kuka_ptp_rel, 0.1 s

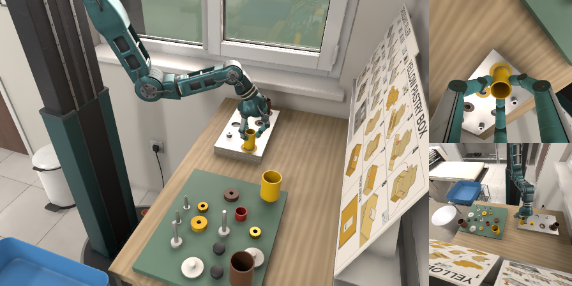R joints -27 14 92 -7 -66 -169, 483 196 108, 0 0 -100, -96 -30 0, 34, tips 0 -25 152, 22 13 152, -22 13 152. Torso joints 840. Base. Camera 793 -720 810, -35 71 -61, 90 44 -1

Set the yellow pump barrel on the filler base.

PTP_REL {A1 0.01, A2 0.07, A3 -0.36, A4 -0.01, A5 0.27, A6 0.03}
GRIP(19.3)
